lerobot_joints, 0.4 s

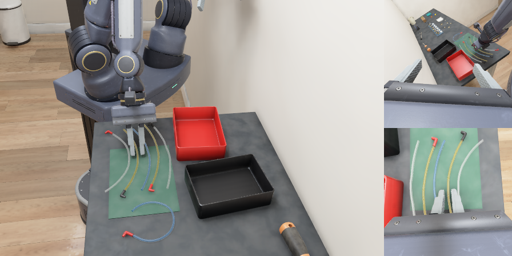R joints 122 -39 100 141 135 5 76, 352 -326 17, 38 -35 -86, -68 -74 0, 14. L joints -30 -11 -4 117 33 38 90, 365 15 330, 40 -79 -47, -89 -21 -41, 110. Torso joints 478. Camera 855 -821 651, -44 65 -62, 81 58 4
{"right_j1.pos": 121.8, "right_j2.pos": -38.6, "right_j3.pos": 99.6, "right_j4.pos": 141.4, "right_j5.pos": 135.4, "right_j6.pos": 4.8, "right_j7.pos": 76.3, "right_grip.pos": 13, "left_j1.pos": -30.1, "left_j2.pos": -10.6, "left_j3.pos": -4.3, "left_j4.pos": 116.8, "left_j5.pos": 33.3, "left_j6.pos": 37.9, "left_j7.pos": 90.0, "left_grip.pos": 100, "t1.pos": 477.9}

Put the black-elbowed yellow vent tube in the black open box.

{"right_j1.pos": 121.9, "right_j2.pos": -38.7, "right_j3.pos": 99.6, "right_j4.pos": 141.4, "right_j5.pos": 135.4, "right_j6.pos": 4.9, "right_j7.pos": 76.3, "right_grip.pos": 1, "left_j1.pos": -30.1, "left_j2.pos": -10.6, "left_j3.pos": -4.3, "left_j4.pos": 116.8, "left_j5.pos": 33.3, "left_j6.pos": 37.9, "left_j7.pos": 90.1, "left_grip.pos": 100, "t1.pos": 477.9}
